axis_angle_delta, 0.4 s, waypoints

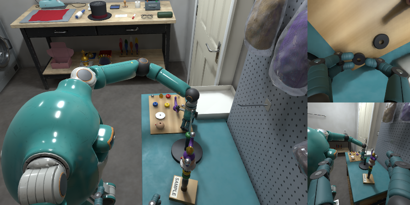R 266 -306 410, 32 95 -7, 94 -31 13, 126, tips 0 -75 146, 12 74 147, -12 74 147. L 558 277 10, 0 -1 -100, 59 81 0, 22, tips 0 22 129, 12 -19 131, -12 -16 130. Base. Camera 323 -564 934, 4 76 -65, 100 -6 -1

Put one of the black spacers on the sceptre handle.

right position: 0.0 0.0 0.0
left position: -0.6 -3.1 13.8; rotation: -0.48 -0.88 -0.06 0.1; gripper: 0.7; thumb: 0.0 -0.2 -0.1; index: 0.0 0.2 -0.1; middle: 0.0 0.2 0.0
base: 0.0 0.0 0.0
